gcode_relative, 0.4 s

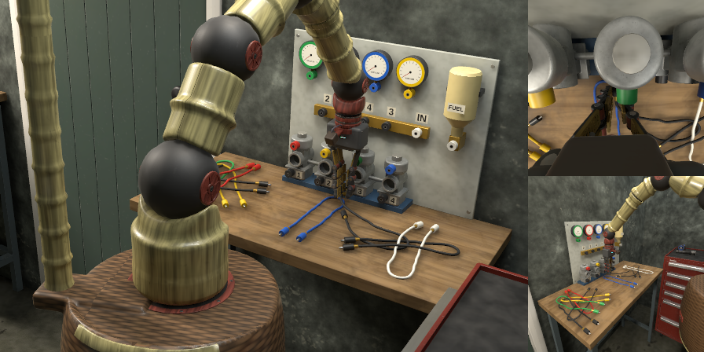R 665 -238 46, 5 -3 -100, -37 -93 1, 13. Base. Camera -915 -298 746, 91 15 -39, 18 -98 3

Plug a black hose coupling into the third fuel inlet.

G91 G1 X-0.7 Y-0.1 Z0.7 A0.0 B-0.1 C0.0 S26.1
